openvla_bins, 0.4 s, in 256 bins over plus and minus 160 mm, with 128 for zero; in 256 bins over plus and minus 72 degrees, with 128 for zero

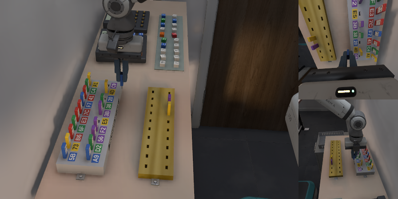R -77 -64 1001, -2 79 62, -100 -6 4, 7. Camera 636, 3 -79 -62

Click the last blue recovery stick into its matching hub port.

94 143 127 128 128 128 0
